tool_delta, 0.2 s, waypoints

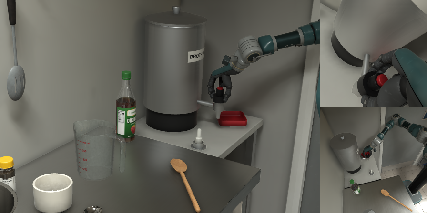R 239 629 1834, 0 100 0, -68 0 73, 40, tips 15 20 124, 23 75 125, 6 75 125, -10 40 60, -21 39 55. Base. Camera 776, 1 35 94, 100 -3 0

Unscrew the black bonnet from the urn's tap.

R500499500500500458486t500517496i499491498m500491497r500501497l500500499 B500500500
